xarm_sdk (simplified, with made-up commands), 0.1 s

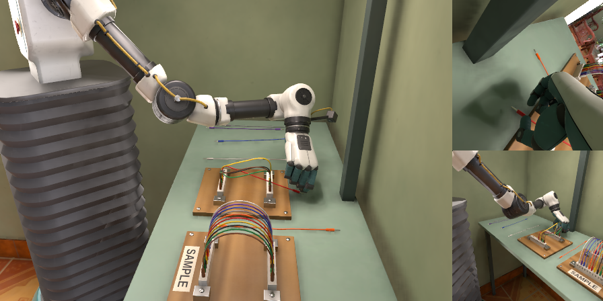R 381 -579 10, -17 13 -98, -36 -93 -6, 8, tips 17 30 106, 18 63 108, 7 44 74, -10 40 66, -22 39 59. Base. Camera -227 -1154 513, 51 74 -44, 82 -57 -1
arm.set_servo_cartesian([381.2, -578.8, 9.9, -176.2, 11.6, -20.5])
arm.set_gripper_position(73)
arm.move_thumb(17.2, 30.2, 106.4)
arm.move_index(17.7, 63.2, 107.7)
arm.move_middle(6.6, 43.8, 74.1)
arm.move_ring(-10.0, 40.5, 65.9)
arm.move_little(-21.6, 39.3, 59.2)
base.move(0.0, 0.0, 0.0)

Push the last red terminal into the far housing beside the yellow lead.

arm.set_servo_cartesian([379.4, -576.7, -4.2, -176.3, 11.5, -20.3])
arm.set_gripper_position(78)
arm.move_thumb(17.1, 30.2, 106.3)
arm.move_index(17.9, 63.4, 107.6)
arm.move_middle(6.6, 43.8, 73.6)
arm.move_ring(-10.0, 40.5, 66.1)
arm.move_little(-21.3, 39.0, 58.8)
